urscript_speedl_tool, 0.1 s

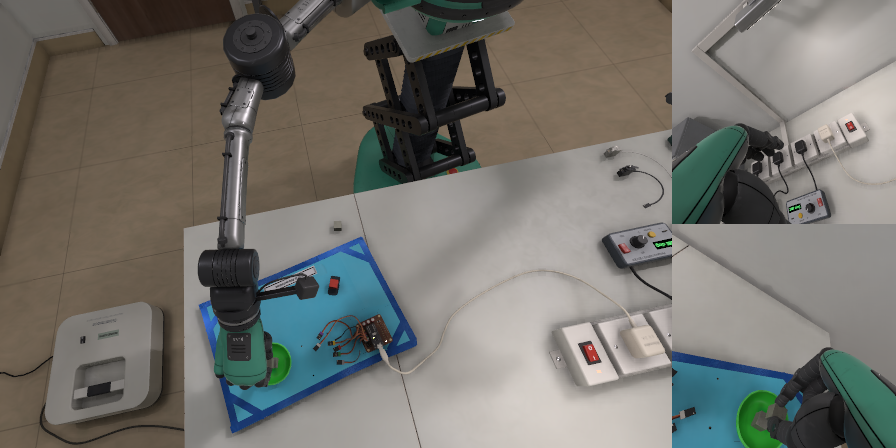R -151 619 41, 0 100 0, -3 0 -100, 3, tips 15 33 124, 17 59 126, 7 45 63, -10 43 56, -22 42 51. L 439 345 283, 0 100 0, -37 0 93, 96, tips 15 12 123, 21 -106 124, 4 -106 125, -13 -107 122, -28 -104 102. Base. Camera 687, -5 90 44, 100 5 0

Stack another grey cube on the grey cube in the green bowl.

speedl(in_tool([-0.006, -0.004, 0.051, 0.00, 0.00, 0.05]), a=5) # right
rq_move(255) # right
set_thumb([0.000, 0.000, 0.000]) # right
set_index([0.000, 0.000, 0.000]) # right
set_middle([0.000, 0.000, 0.000]) # right
set_ring([0.000, 0.000, 0.000]) # right
set_little([0.000, 0.000, 0.000]) # right
speedl(in_tool([0.000, 0.000, 0.000, 0.00, 0.00, 0.00]), a=5) # left
rq_move(0) # left
set_thumb([0.000, 0.000, 0.000]) # left
set_index([0.000, 0.000, 0.000]) # left
set_middle([0.000, 0.000, 0.000]) # left
set_ring([0.000, 0.000, 0.000]) # left
set_little([0.000, 0.000, 0.000]) # left
set_base([0.000, 0.000, 0.00])
